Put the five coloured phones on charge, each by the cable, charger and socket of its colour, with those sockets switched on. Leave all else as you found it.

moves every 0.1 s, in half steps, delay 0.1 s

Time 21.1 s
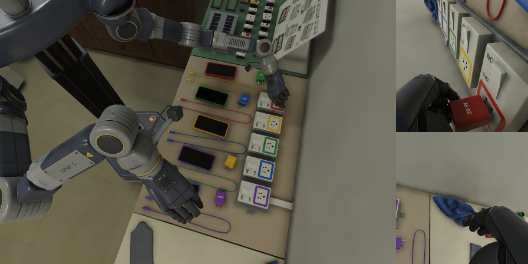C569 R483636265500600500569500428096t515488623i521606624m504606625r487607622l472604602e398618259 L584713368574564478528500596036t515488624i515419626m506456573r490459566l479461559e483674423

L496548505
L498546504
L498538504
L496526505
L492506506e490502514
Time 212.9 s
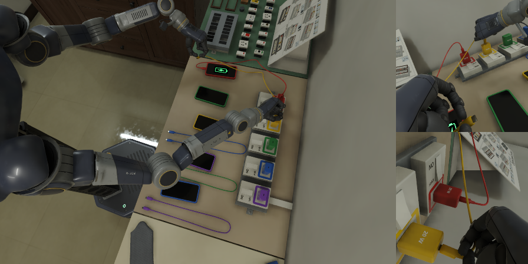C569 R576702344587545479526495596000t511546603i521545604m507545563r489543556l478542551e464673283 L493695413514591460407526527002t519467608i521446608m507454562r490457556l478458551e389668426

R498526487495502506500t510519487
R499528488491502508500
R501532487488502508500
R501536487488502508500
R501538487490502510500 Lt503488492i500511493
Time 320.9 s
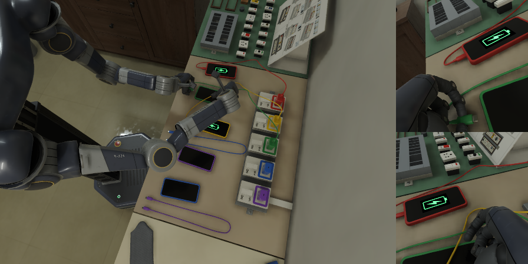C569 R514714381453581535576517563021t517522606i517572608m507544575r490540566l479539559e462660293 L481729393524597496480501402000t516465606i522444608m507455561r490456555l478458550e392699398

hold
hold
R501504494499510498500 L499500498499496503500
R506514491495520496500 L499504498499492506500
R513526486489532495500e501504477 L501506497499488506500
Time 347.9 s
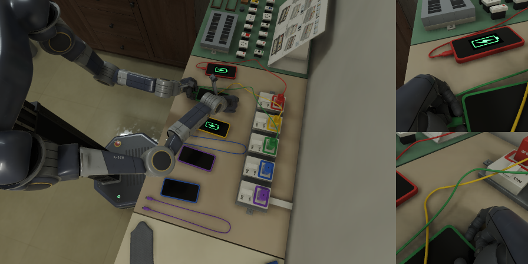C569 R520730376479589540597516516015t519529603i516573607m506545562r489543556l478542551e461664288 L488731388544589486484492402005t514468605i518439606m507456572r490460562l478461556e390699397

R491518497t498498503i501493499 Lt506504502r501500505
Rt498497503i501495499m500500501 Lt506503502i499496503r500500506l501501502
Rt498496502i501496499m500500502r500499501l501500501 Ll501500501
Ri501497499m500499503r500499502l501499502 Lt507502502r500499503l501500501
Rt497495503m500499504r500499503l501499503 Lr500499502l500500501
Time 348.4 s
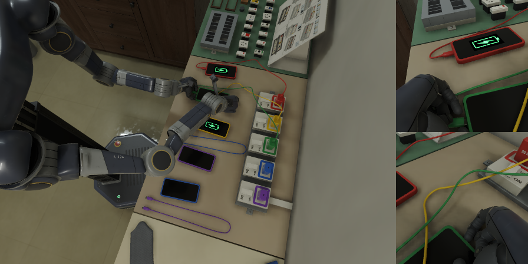C569 R521730376478589540597516516015t519528603i517572608m506545564r490542557l478542552e461664289 L488731388544589486484492402009t516470606i518436607m507457575r490460569l479461559e389699397

Ri500498500m500499504r500499504l500499503 Li499497502r500500501
Rm500500504l500499503
Rm500500503r500499503 L503504501500500500500t508501501
Rm500500503l501499502 L498504501502508499500r500500499
Ri500498500r500500502 L497504502503518501500i499498502
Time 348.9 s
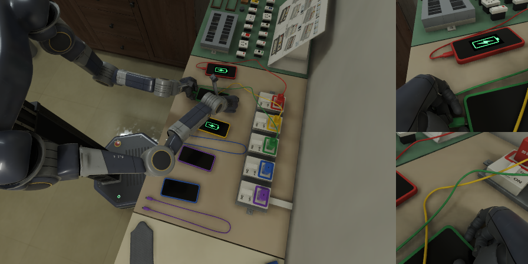C569 R521730376478589540597516516016t519527603i517572608m506544570r490541562l478540556e461664289 L487731388544589485481493402009t518470607i518436608m507457575r490461569l479461560e387700396

Rm500500502 L493506505506526501500t506501501
Rr500500501l500500501 L491506504509532499500t501497500i500503501r500499498
L491504504509528499500t497495500i500504501
Rt498496503 L492504503506522498500t495495499i500505500
Rr500500501 L494504502i501505500
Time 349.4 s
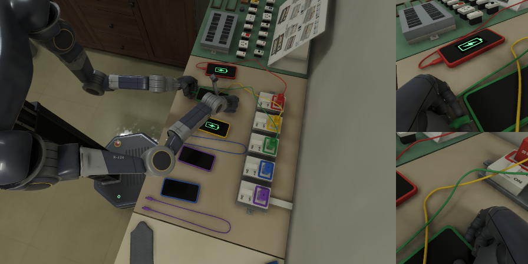C569 R521730376478589540597516516016t519527604i517572608m506544572r490541563l478539558e461664289 L486731389540590481459500409004t520467607i518439608m507457575r490460567l479461560e378701387

L496504501500504500500t499503500i501505500
Rm500500501 Lt499499498i501504498m500500499r500500499l500500499
Lt500489493i502512492m500500497r500500497l500500498
Lt502479487i504518486l501500497
Lt503476485i505521484m500500497r500500497
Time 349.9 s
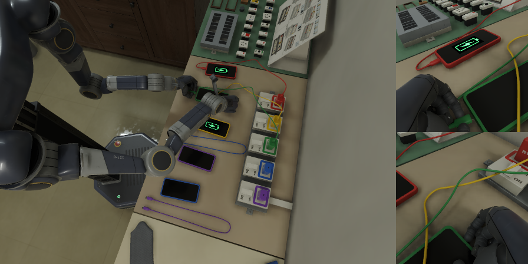C569 R520730376478589540597516516016t519527604i517572607m506544572r490541564l478539558e461664288 L485732389540589480455500411001t518466605i519443607m507457572r490460564l479461558e375701382

Lm500500497r500500497l501499497
L499504498m500500497r500500497
Lt502476484i505522484m500500497r500500497l500500498
Lm500500497r500500497l500500498
hold
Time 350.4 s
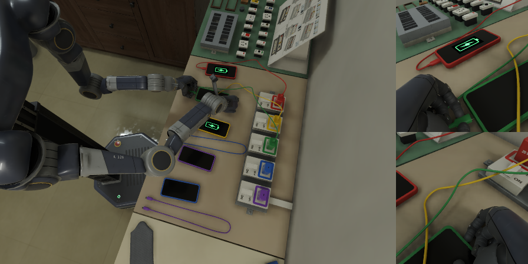C569 R520730376478589540597516516016t519527604i517572608m506544573r490541564l478539558e461664289 L485732389540589481455501411000t519465606i519443607m507456568r490460561l479460555e375701382

Lm500500497r500499497l500499498
hold
Lm500500497l500499498
L499504498500498500500m500499498r500499499
L501504497500492500500
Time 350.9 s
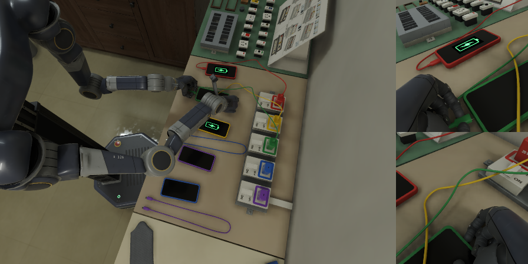C569 R520730376478589540597516516016t519527604i517572608m506544573r490541564l478539558e461664289 L485731389540589481456501410000t518465606i519443608m507456564r490459557l478459552e375701382

L501504494497484499500
L502504492496476498500m500499499r499499499l500499499
R487518499 L502506489496470498500
R484518501 L505506487496470498500e552492557
R482518503 L507506485498474497500t505477485i506524482r500499499e552490547
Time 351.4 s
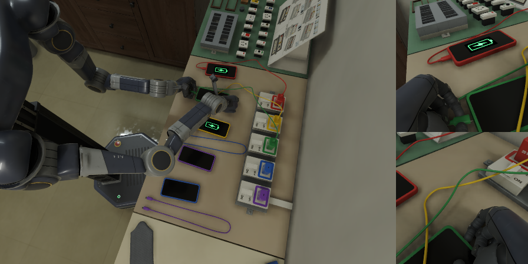C569 R520730376479589540597516516016t519527604i517573608m506544573r490541564l478539558e460664288 L486731389546588489478500402000t515464605i518442608m507455563r490458556l478458551e383700393

R482518505 L507506485499484498500e544492532
R480518506 L508504487499492503500e538492523
R480520506t498498502i501494499m500500499 L510504490
R480520506t498500501i501491498m500500497r500500497l501501498 L510504490501500502500
Rt499503501i502488497 L512504492499502498500
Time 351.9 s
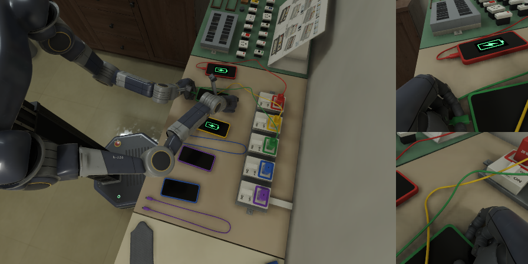C569 R520730376479589540598516515018t519527604i516576608m506544572r490541564l478539558e460664288 L486731388546589495487501401000t515464605i518442608m507455563r490457556l478458550e389699397

Rt499505500i502486496m500500497l501501498 L512504492
Rt499506500i502484496m500500497r500500497l500500498 L512504492496500498500
Rt499506500m500500497l500500498
Rt499506500i503483495m500500497r500501497l500500498
R480520506t499504500i503484495m500500497r500501497l500501498
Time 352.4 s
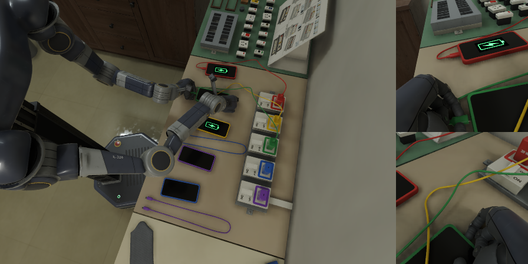C569 R520730376479589540598516515014t519530603i516576608m506544567r490541560l478540554e460664288 L486731388546588494488500401000t514463605i518442608m507455563r490457556l478458550e390699397

Rm500500497l500501498
Rt498501501i502485496r500501498l500501498 L510504493
Rt498499502i502487497m500501498
Rt498498502i502488497r500501499 L512504492
Rt498496503i502490498 L512504492498500501500
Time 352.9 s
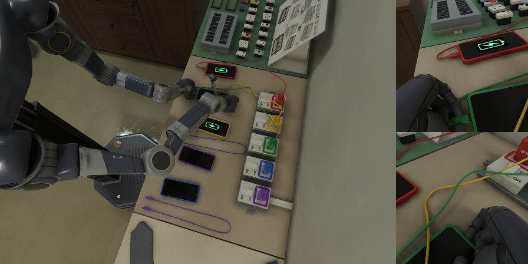C569 R520730376479589540598516515013t519532603i516575607m506544563r490542556l478541551e460664288 L486731388546588494488500401000t514463604i518442608m507455563r490457556l478458550e390699397

Rt498495503i501491499 L513504491496500501500
Rt498494503i501492499m500500501 L513504491494500499500
Rt498493503i501493499m500500502r500500501l501500501 L513504491
R479520508i501494499m500499503r500499502l501499502 L514504493500502500500
Rt498494503m500499504r500499503l501499503 L516504491501504502500
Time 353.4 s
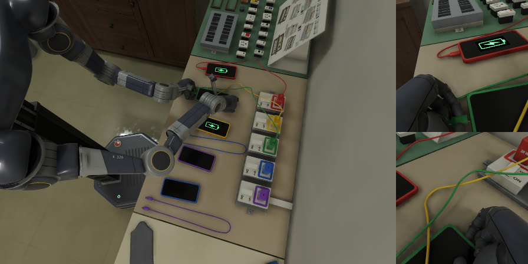C569 R520730376479589540598516515015t519529603i516576607m506545564r490543557l478541552e460664288 L486731387546589493490498401000t514463604i518442608m507455563r490457556l478458550e391699398

R479520508t498496503i501492499r500499503 L516502491502504503500
Rt498499502i501489498m500500501r500500501 L513502494500504500500
Rt498502502i502486497m500501499r500500499l500500499 L511502495498502497500
Rt499504501i503484496m500501498r500501498l500501498
Rm500500497r500501498
